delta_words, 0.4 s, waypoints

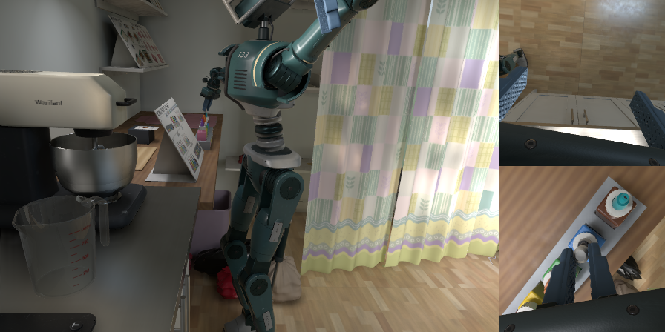R -228 297 2006, -29 93 21, 59 1 81, 15. L 148 -62 728, 32 95 -3, -8 0 -100, 110. Base. Camera 1321, 1 30 96, 100 -5 0

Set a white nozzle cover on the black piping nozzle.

R left 4 down 8 away 4 tipaway 0 close 8 L left 1 tipaway 0
